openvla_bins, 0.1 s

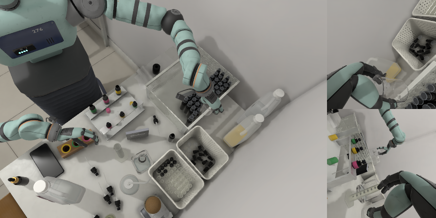R -277 129 800, 48 62 62, 88 -33 -35, 42, tips 13 12 104, 20 66 105, 5 67 105. L 178 -12 818, 7 15 99, -78 -61 14, 45, tips 14 -10 105, 20 -68 106, 6 -68 106. Base. Camera 928, 9 -38 -92

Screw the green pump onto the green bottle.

128 128 128 128 128 128 135 128 128 128 128 128 128 128 128 128 143 127 130 130 123 115 97 128 128 128 128 128 128 128 128 128 128 128 128
